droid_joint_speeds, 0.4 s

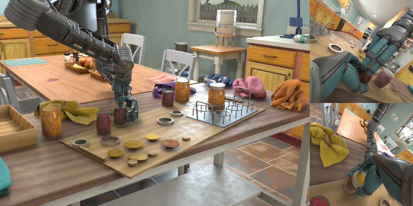R joints 65 85 -101 125 108 -50 -83, 277 -269 99, -1 1 -100, -25 97 1, 52, tips 9 15 124, 26 81 126, 8 83 126, -10 43 55. L joints -1 4 -58 88 41 -14 34, 278 -262 50, -27 -89 -37, -96 30 -1, 55, tips 14 -13 124, 21 -83 126, 4 -82 126, -12 -80 122. Torso joints 464. Base. Camera 607 -1502 496, -14 94 -30, 99 15 1

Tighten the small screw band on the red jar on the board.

[0.00, 0.00, 0.00, 0.00, 0.00, 0.00, 0.00, 0.24, 0.011, -0.022, 0.000, -0.004, 0.025, -0.002, -0.002, 0.023, -0.002, 0.000, 0.000, 0.013, 0.00, 0.00, 0.00, 0.00, 0.00, 0.00, 0.00, 0.24, 0.003, 0.022, 0.000, 0.001, -0.019, 0.000, 0.000, -0.019, -0.001, 0.000, -0.024, 0.000, 0.000, 0.000, 0.000, 0.000]
